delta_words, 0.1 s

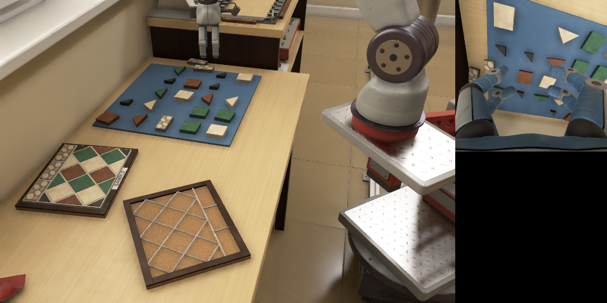R -55 535 1251, 1 100 -1, 0 -1 -100, 64, tips 18 -45 146, 18 35 137, -18 35 137, -18 -35 137. Base. Camera 670, 0 59 81, 100 0 0

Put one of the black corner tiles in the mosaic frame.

R left 20 down 3 away 6 ccw 3 close 15t500509490i500491494m500491494r500509494 B500500500
